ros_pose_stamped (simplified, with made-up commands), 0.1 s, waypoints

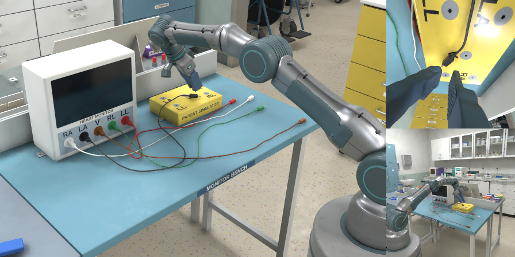R 772 133 99, 14 -50 -86, 99 12 9, 17. Base. Camera -562 831 805, 76 -40 -50, -45 -89 3
pose: {position: {x: 0.7722, y: 0.1330, z: 0.0994}, orientation: {x: 0.647, y: 0.714, z: -0.144, w: 0.225}}
gripper: {position: 0.0170}
base: {forward: 0.0000, left: 0.0000, turn_left: 0.000}

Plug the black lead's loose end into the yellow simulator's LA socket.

pose: {position: {x: 0.7495, y: 0.1276, z: 0.0992}, orientation: {x: 0.648, y: 0.714, z: -0.142, w: 0.224}}
base: {forward: 0.0191, left: 0.0058, turn_left: 0.000}
